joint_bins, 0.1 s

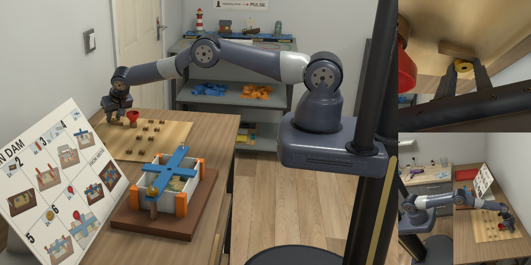R joints 4 88 18 -24 51 50, 823 -117 866, 38 -34 -86, 67 75 1, 29. Torso joints 585. Base. Camera 161 1254 1492, 20 -89 -42, -97 -22 1

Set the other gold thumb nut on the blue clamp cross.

128 123 131 129 129 127 1 128 128 128 128
